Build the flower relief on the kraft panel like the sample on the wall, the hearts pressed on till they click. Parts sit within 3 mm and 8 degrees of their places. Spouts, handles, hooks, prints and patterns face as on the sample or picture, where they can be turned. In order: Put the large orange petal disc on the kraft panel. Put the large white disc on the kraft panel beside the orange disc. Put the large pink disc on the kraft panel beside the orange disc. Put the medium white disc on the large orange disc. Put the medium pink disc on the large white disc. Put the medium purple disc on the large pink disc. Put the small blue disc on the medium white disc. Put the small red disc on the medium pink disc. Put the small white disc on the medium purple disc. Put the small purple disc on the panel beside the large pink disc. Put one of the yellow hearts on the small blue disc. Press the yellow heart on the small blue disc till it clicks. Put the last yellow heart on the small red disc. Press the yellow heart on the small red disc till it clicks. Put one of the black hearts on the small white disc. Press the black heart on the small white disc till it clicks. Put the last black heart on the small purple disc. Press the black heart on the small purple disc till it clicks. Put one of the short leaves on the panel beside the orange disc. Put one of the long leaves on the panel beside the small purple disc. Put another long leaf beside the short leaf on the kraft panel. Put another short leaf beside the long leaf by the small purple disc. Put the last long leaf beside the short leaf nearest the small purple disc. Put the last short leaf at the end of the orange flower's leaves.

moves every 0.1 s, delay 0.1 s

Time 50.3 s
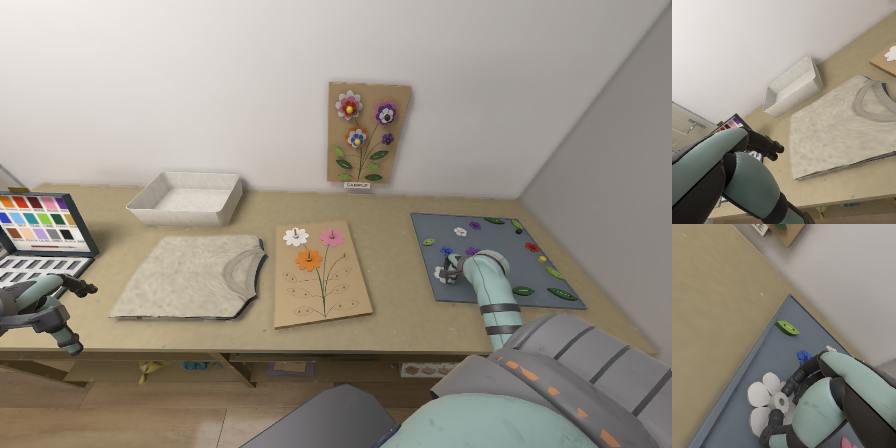C545 R595648346500600500525500597010t514522590i515552592m506537563e589618251 L408587285500600500549500413081t513510603i518411604m503410605e382588218 E470540

Ri500495500
Ri501495500
Ri500498500
Rt500504499i500499499m500500499
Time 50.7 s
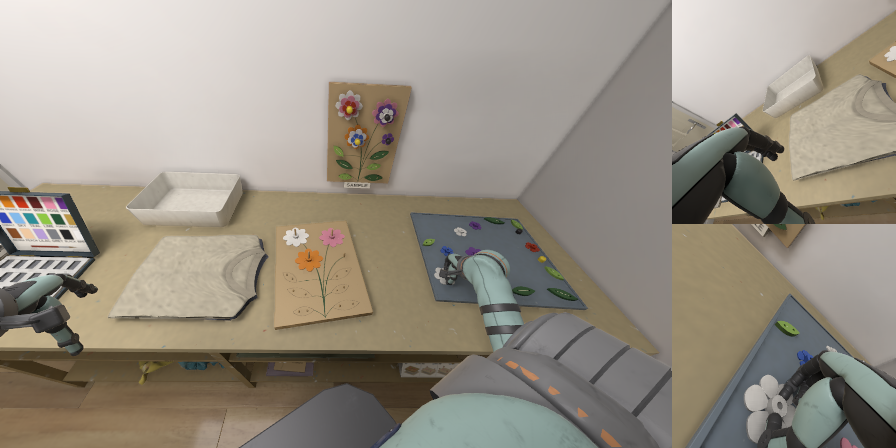C545 R595648346500600500525500597010t514519591i516547592m506537563e589618251 L408587285500600500549500413081t513510603i518411604m503410605e382588218 E470540

Rt500506498i500498497m500500497
Ri501497498
Ri501495498m500500497
Rm500500497
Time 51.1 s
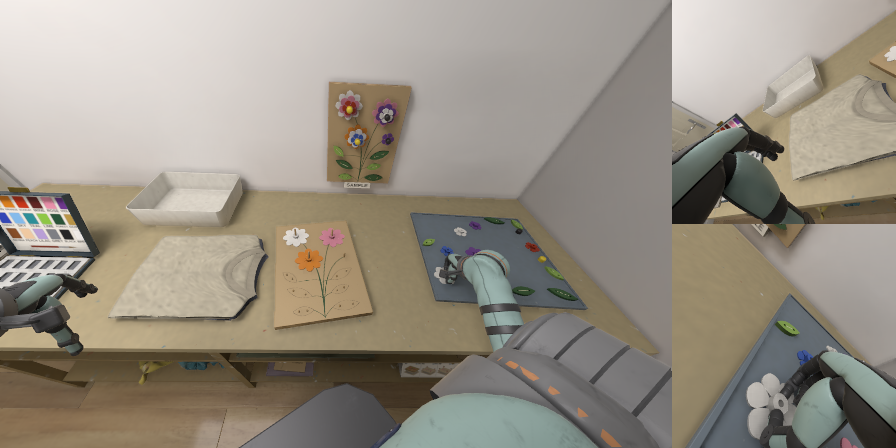C545 R595648346500600500525500597008t515523590i515549592m506537560e589618251 L408587285500600500549500413081t513510603i518411604m503410605e382588218 E470540

Rt500502499
Rm500500497
hold
R500498499
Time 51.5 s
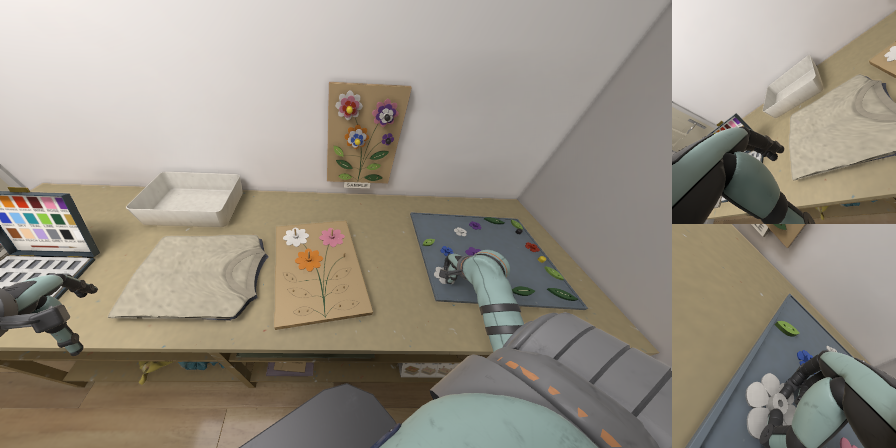C545 R595648346500600501525500597008t515523591i515549592m506537556e589618251 L408587285500600500549500413081t513510603i518411604m503410605e382588218 E470540

R500496499m500500498
R500491499
R500485499
R497473501
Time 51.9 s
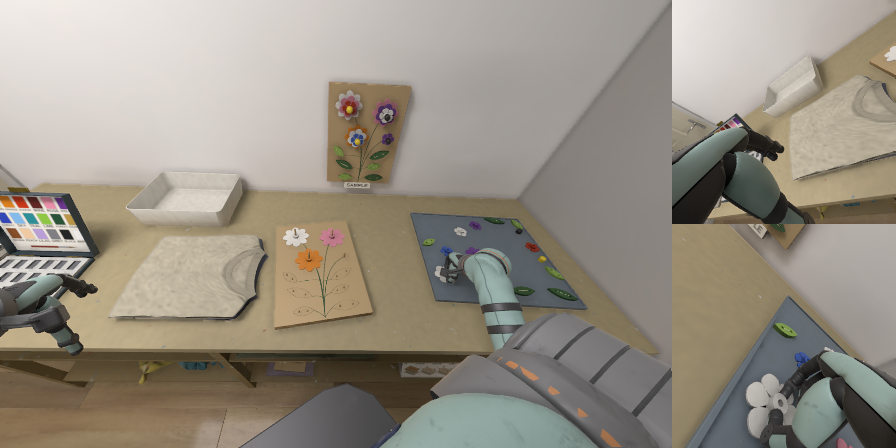C545 R595646346500600501525500597007t515523591i515549593m506537554e589618251 L408587285500600500549500413081t513510603i518411604m503410605e382588218 E470540

R491464504500499500500
R478467510500497500500
R465475517500495500500
R457482519500493500500
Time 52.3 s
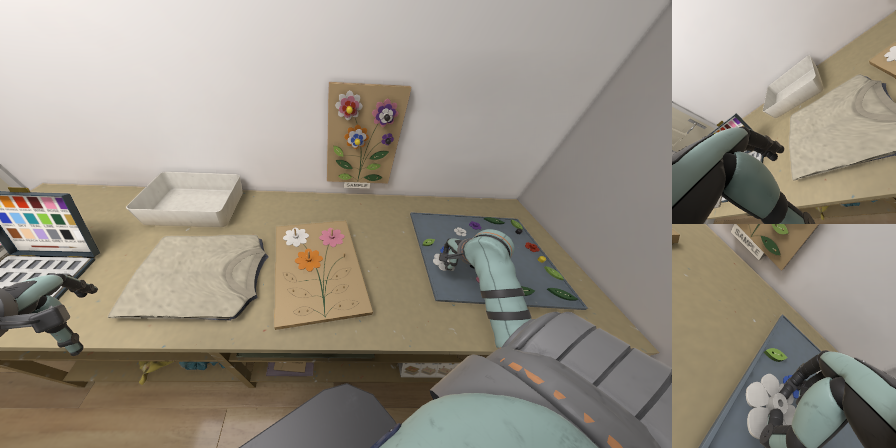C545 R588633350500600501522499598007t515523591i515549593m506537554e591617257 L408587285500600500549500413081t513510603i518411604m503410605e382588219 E470540

R454486518500493500500
R453489515500494500500
R451491511500494501500
R450494507500493501500
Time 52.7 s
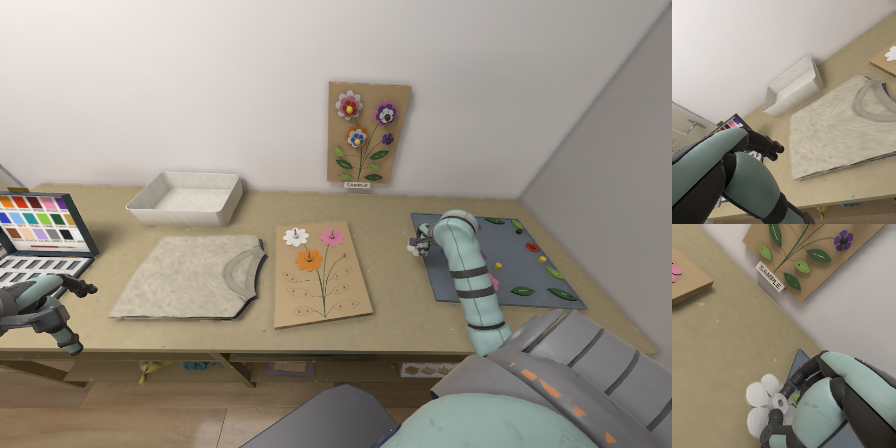C545 R567628357500600500512500599007t515523591i515549593m506537554e585619271 L408587285500600500549500413081t513510603i518411604m503410605e382587218 E470540

R449497503500493500500
R449498500500493500500
R449498497500493501500
R449498494500493501500
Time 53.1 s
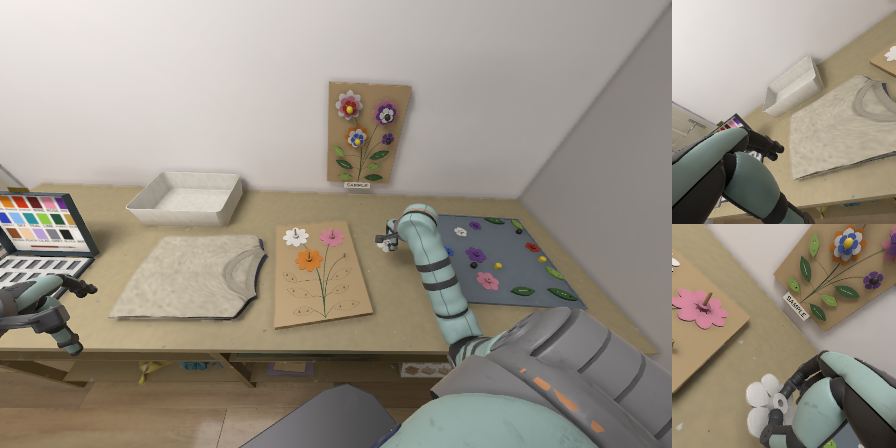C545 R545627359501600500501500600007t515523591i515549593m506537554e575621279 L408587285500600500549500413081t513510603i518411604m503410605e382587218 E470540

R449499491500493501500
R450499490500493501500
R450498491500493500500
R450498493500493500500
